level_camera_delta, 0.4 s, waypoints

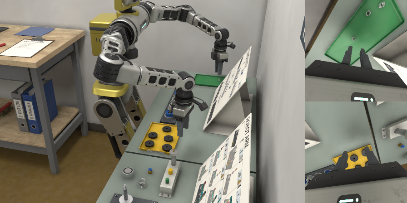R 111 729 1088, 0 100 0, -43 0 -90, 52. L 355 751 1695, 0 100 -1, 26 0 -97, 24. Base. Camera 821, -1 48 87, 100 1 0

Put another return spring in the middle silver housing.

L515524517500500500500 B500500500
